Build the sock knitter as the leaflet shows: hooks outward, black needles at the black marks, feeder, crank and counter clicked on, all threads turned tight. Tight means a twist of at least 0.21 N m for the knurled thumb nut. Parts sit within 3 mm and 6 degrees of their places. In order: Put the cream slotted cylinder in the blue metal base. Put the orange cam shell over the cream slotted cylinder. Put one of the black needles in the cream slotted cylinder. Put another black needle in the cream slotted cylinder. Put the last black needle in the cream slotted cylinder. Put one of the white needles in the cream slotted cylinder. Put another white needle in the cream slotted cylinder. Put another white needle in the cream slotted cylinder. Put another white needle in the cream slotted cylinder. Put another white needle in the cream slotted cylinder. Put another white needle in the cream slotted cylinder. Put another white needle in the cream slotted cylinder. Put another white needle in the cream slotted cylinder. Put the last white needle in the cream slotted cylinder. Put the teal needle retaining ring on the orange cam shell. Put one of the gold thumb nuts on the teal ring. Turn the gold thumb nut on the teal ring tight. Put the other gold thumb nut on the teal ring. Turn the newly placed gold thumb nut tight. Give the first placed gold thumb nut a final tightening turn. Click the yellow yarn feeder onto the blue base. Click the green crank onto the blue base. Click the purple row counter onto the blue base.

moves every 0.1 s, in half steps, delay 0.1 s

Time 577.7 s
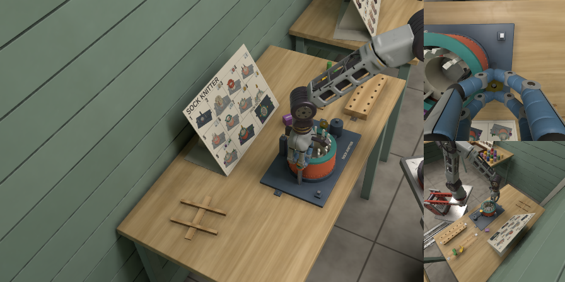C546 R545799507500600499432499427000t520495645i518505646m482504645r482495646e622682503

R500500503502622499500
R501500502500622500500
R501500502500620500500
R500500500500620500500
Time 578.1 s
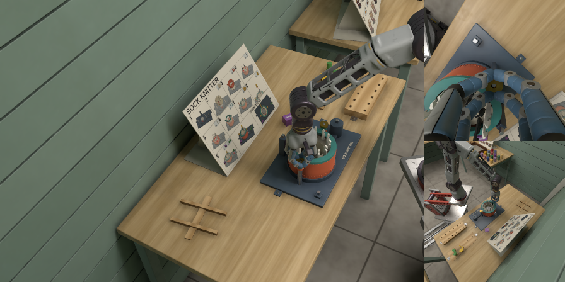C546 R545799507500600499400500492000t520495645i518504646m482504645r482495646e622682503

R500500500499620498500
R500500500499620498500
R500500500500618500500
R500500500502618499500
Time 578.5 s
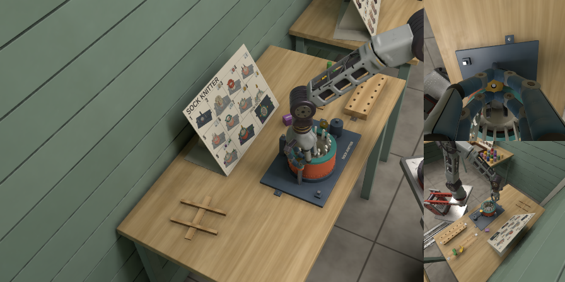C546 R545799507500600499427501568000t520495645i518504646m482504645r482495646e622682503

R500498500502618499500
R500500500500620500500
R499500498500620500500
R499498498500620500500
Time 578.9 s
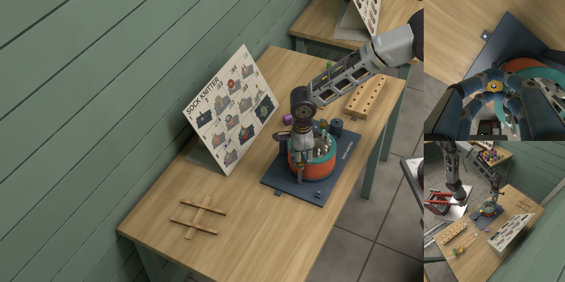C546 R545799507500600499501501600000t520495645i518504646m482504645r482495646e622682503

R497498500502618499500
R497498500502618499500
R497500500500620500500
R497500500500620500500
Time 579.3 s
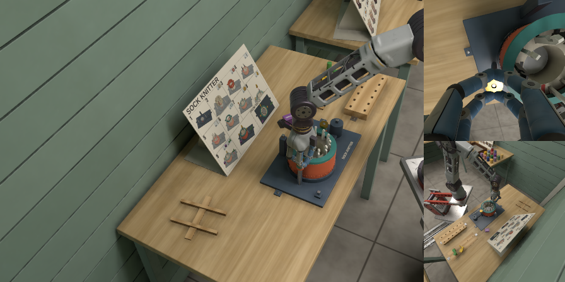C546 R545799507500600499575500567000t520495645i518504646m482505645r482495646e622682503

R497498500500612500500
R497498500500572500500
R498498501500530500500
hold
